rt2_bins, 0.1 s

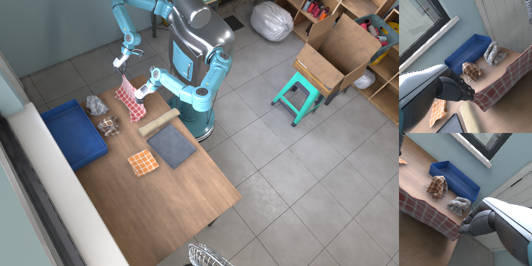R 476 -131 180, -3 8 -100, 100 -4 -3, 0, tips 13 43 125, 17 51 125, 3 49 125. L 485 90 179, -3 -9 -100, -100 5 3, 0, tips 17 -42 126, 26 -47 125, 5 -47 125. Base. Camera 932 908 1505, -39 -31 -87, -78 61 13

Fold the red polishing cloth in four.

0 124 128 123 128 129 128 255 128 128 128 128 128 128 128 128 128 124 128 123 128 129 128 254 128 128 128 128 128 128 128 128 128 128 128 128
